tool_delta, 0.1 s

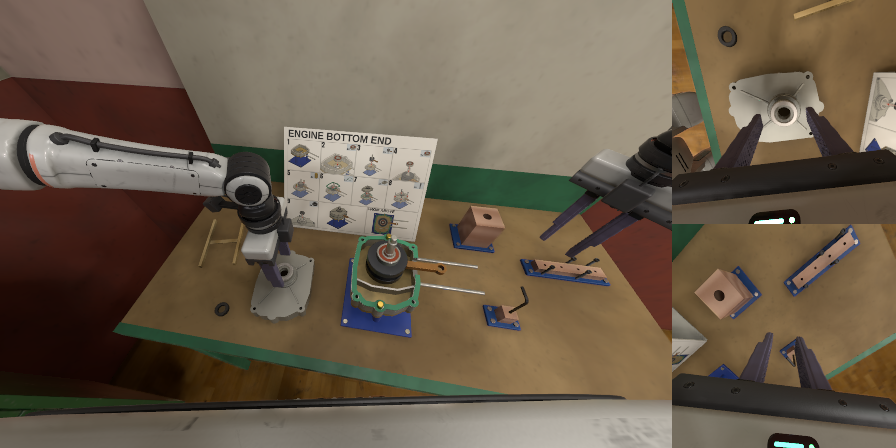R 442 362 251, 0 100 -1, 56 0 -83, 36. L -128 470 256, 0 100 0, 5 0 100, 72. Base. Camera 551, 0 77 63, 100 0 0

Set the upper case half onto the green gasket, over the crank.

R500500500 L501500516500500500500 B500500500
